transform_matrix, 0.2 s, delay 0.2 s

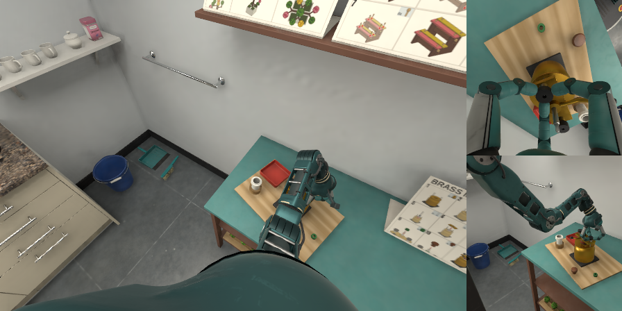R 556 -133 174, 0 0 -100, -12 99 0, 26, tips 0 -21 136, 19 11 136, -18 10 136. Base. Camera 101 27 918, 58 22 -78, 35 -93 0
matrix: -0.993 -0.120 -0.002 0.556 -0.120 0.993 0.001 -0.133 0.002 0.001 -1.000 0.174; gripper: 0.026; thumb: 0.000 -0.021 0.136; index: 0.019 0.011 0.136; middle: -0.018 0.010 0.136
base: 0.000 0.000 0.000

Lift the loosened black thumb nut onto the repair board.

matrix: -0.925 0.380 -0.003 0.556 0.380 0.925 0.003 -0.133 0.004 0.002 -1.000 0.174; gripper: 0.030; thumb: 0.000 -0.023 0.136; index: 0.021 0.012 0.136; middle: -0.020 0.011 0.136
